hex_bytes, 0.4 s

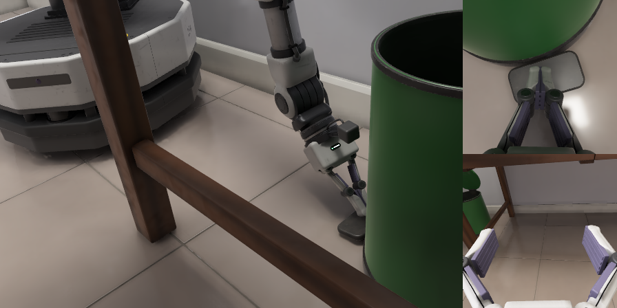R -824 -62 585, 74 7 -67, -67 5 -74, 96. L 156 510 591, 39 73 -56, -90 18 -40, 0. Camera 544, -7 54 84, 99 13 0

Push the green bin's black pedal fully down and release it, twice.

8008007FD7FF8008000009267B96B0800800801FF0
